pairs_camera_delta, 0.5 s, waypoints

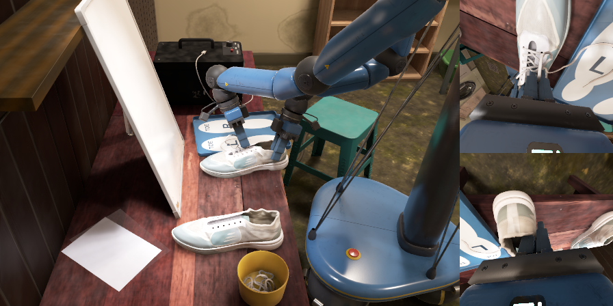R 141 8 1275, -35 89 29, 34 41 -85, 9. L 46 -33 1288, 36 87 32, -10 -31 95, 6. Base. Camera 825, 1 -80 -60

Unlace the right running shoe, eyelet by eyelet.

R: position x=+1 y=+3 z=+2 rotation rx=+0.2 ry=+0.0 rz=-0.1 grip=-9 | L: position x=+0 y=-7 z=-16 rotation rx=+0.8 ry=-0.6 rz=+0.6 grip=-1 | base forward=+0 left=+0 turn_left=+0.0
